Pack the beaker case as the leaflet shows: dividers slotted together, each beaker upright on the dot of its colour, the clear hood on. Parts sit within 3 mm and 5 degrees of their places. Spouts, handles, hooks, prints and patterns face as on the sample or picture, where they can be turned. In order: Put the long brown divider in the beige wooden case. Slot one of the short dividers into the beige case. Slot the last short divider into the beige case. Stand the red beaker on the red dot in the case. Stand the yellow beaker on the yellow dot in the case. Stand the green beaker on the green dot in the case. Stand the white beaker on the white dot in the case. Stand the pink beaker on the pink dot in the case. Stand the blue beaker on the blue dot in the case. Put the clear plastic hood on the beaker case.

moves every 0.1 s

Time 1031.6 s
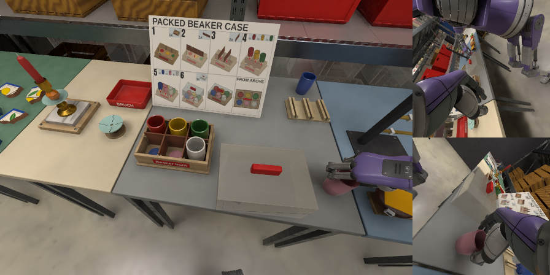C554 R588610292512594532407500535053t515513625i524581626m506580625r490540566e622522213 L400565251492593537401496489013t515467624i523440625m506439625r490460566e398511164 E490554

Rt500504500i500495500m500495500
Rt500504500i500495500m500495500
Rt500501500i500499500m500499500
Rt500506499i500498499m500498499r500500499
Rt501512498i500496499m500496498r500500497
Rt501513498i499495499m500495498
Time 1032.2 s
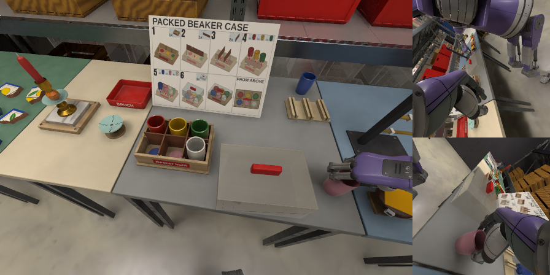C554 R588610292512594532407500535047t516516624i524578625m506577625r490540564e622522213 L400565251492593537401496489013t515467624i523440625m506439625r490460566e398511164 E490554

Ri499493500m500493499r500500497
Rr500500497
R500498500
R499489500500499500500t500512499r500500497
R498478500500497500500
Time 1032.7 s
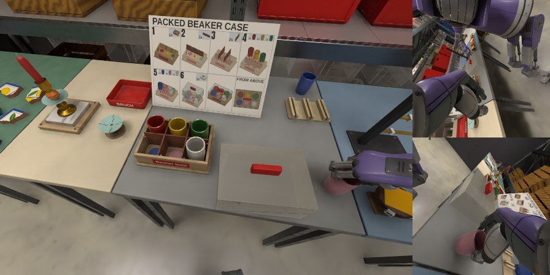C554 R587607292512594532406500534046t515515624i524577626m506576625r490540559e622521212 L400565251492593537401496489013t515467624i523440625m506439625r490460566e398511164 E490554

R494465501500491500500r500501497
R488457503500486500500
R478458505500484500500
R467463508500483501500t500513498r500501499e505506515
R459469510499482501500e509509526
